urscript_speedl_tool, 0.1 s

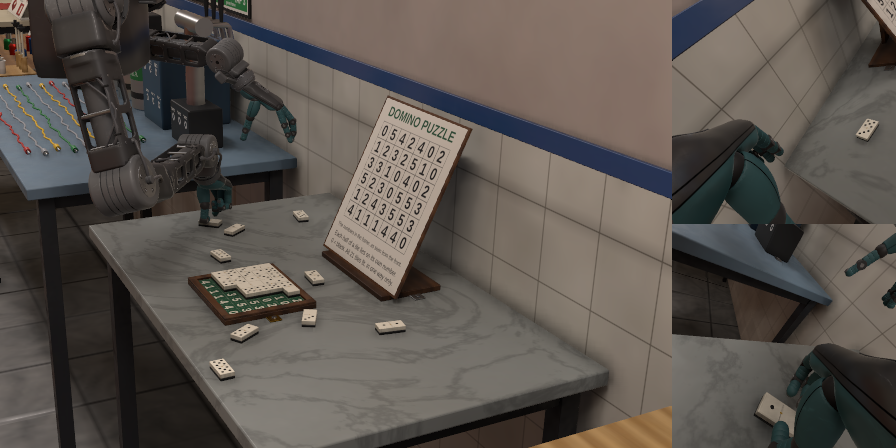R -274 743 2080, 0 100 -1, 27 1 96, 19, tips 17 23 106, 17 71 107, 7 43 74, -10 40 66. L -160 600 2306, 0 100 0, -100 0 6, 96, tips 15 12 123, 21 -106 124, 4 -106 125, -13 -107 122. Camera 755, 1 34 94, 100 -2 0

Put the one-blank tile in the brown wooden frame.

speedl(in_tool([0.001, -0.004, 0.026, 0.00, 0.00, 0.00]), a=5) # right
rq_move(205) # right
set_thumb([0.000, 0.000, 0.000]) # right
set_index([0.000, 0.000, 0.000]) # right
set_middle([0.000, 0.000, 0.000]) # right
set_ring([0.000, 0.000, 0.000]) # right
speedl(in_tool([0.000, 0.000, 0.000, 0.00, 0.00, 0.00]), a=5) # left
rq_move(0) # left
set_thumb([0.000, 0.000, 0.000]) # left
set_index([0.000, 0.000, 0.000]) # left
set_middle([0.000, 0.000, 0.000]) # left
set_ring([0.000, 0.000, 0.000]) # left
